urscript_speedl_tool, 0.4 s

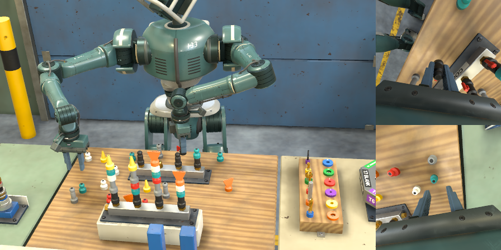R -452 1073 1565, -1 100 1, -99 -1 16, 36. L -80 1112 1712, 0 100 0, 18 0 -98, 20. Base. Camera 1179, -3 51 86, 100 6 0

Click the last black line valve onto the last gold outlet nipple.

speedl(in_tool([0.000, 0.000, 0.000, 0.00, 0.00, 0.00]), a=5) # right
rq_move(171) # right
speedl(in_tool([-0.061, 0.044, -0.044, 0.01, 0.01, 1.31]), a=5) # left
rq_move(217) # left
set_base([0.000, 0.000, 0.000])
